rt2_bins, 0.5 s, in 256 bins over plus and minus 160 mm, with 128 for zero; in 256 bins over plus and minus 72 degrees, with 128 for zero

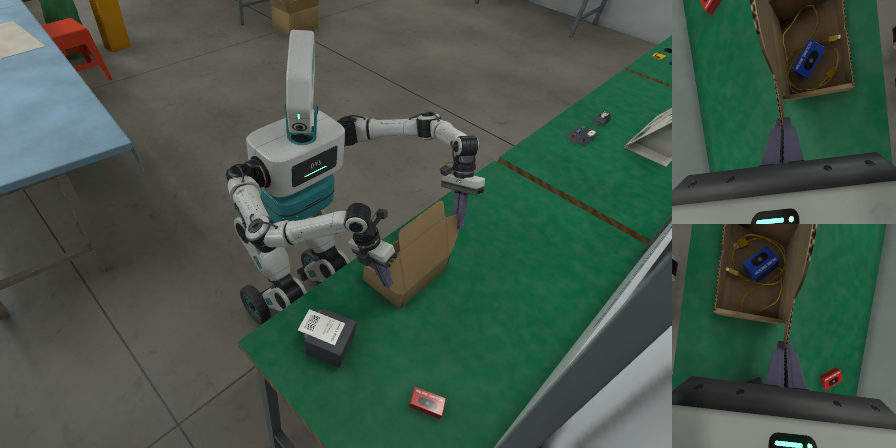R 639 -134 981, 31 25 -92, 94 4 33, 2. L 622 219 980, 34 -22 -91, -94 -4 -33, 2. Base. Camera 1097 -789 2004, -51 48 -71, 66 75 4

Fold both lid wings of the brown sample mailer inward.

0 123 126 125 134 129 115 255 120 123 126 122 128 144 255 128 128 128
